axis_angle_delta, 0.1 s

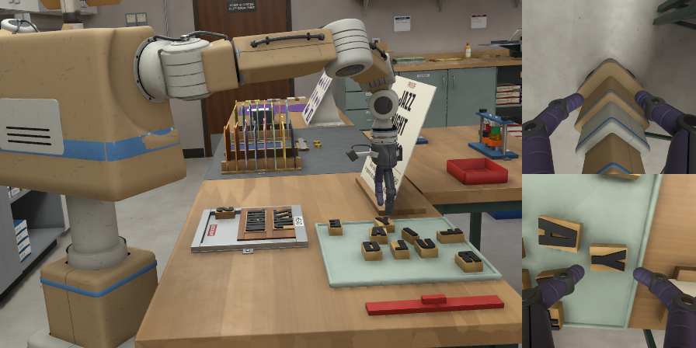R 427 -501 67, 0 0 -100, 83 56 0, 53, tips 0 -35 146, 0 35 146. L 299 298 117, 0 1 -100, 71 -70 0, 56, tips 0 37 146, 0 -36 147. Base. Camera -759 -905 467, 82 51 -25, 52 -86 -6

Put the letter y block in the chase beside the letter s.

right position: -0.2 0.0 -2.3; rotation: 0.01 0.30 0.95 0.4; gripper: 5.3; thumb: 0.0 0.0 0.0; index: 0.0 0.0 0.0
left position: 0.0 0.0 0.0; rotation: -1.00 -0.03 0.03 0.1; gripper: 5.6; thumb: 0.0 0.0 0.0; index: 0.0 0.0 0.0
base: 0.0 0.0 0.0
